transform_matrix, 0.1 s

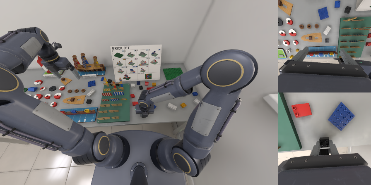R 285 -15 43, 0 0 -100, 10 -100 0, 31. L 415 455 262, 0 0 -100, 0 -100 0, 110. Base. Camera 43 6 671, 56 3 -83, 6 -100 0
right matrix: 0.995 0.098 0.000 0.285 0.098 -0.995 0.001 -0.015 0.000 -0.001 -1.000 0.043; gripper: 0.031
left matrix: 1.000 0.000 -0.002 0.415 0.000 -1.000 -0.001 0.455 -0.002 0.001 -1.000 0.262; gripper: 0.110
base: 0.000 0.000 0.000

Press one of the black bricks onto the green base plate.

right matrix: 0.998 0.063 -0.001 0.303 0.063 -0.998 0.001 -0.067 -0.001 -0.001 -1.000 0.048; gripper: 0.000
left matrix: 1.000 0.000 -0.001 0.415 0.000 -1.000 0.001 0.455 -0.001 -0.001 -1.000 0.262
